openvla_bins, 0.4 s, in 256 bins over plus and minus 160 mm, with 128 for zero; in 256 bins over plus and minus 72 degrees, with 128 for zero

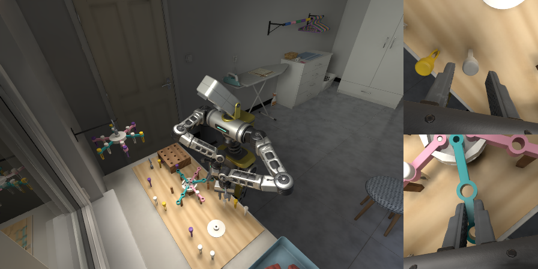R 40 290 1290, -35 77 53, -9 -59 80, 11. L 135 376 1163, 6 80 59, -97 -11 24, 42. Base. Camera 1113, -6 -80 -59

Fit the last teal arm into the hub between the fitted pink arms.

128 130 128 128 128 128 0 128 129 129 128 128 128 97 128 128 128
